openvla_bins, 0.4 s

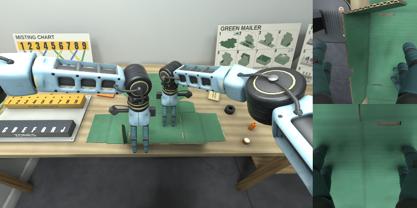R 53 35 700, 0 66 75, 0 75 -66, 112, tips 19 -66 131, 19 66 131, -19 66 131, -19 -66 131. L -52 100 539, -1 72 69, -1 -69 72, 112, tips 19 66 131, 19 -66 131, -19 -66 131, -19 66 131. Base. Head 0 48. Camera 561, 0 -66 -75

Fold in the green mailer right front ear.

128 128 128 128 128 128 230 128 128 128 128 128 128 128 128 128 128 128 128 128 142 169 127 128 128 255 128 128 128 128 128 128 128 128 128 128 128 128 128 128 128 128 128
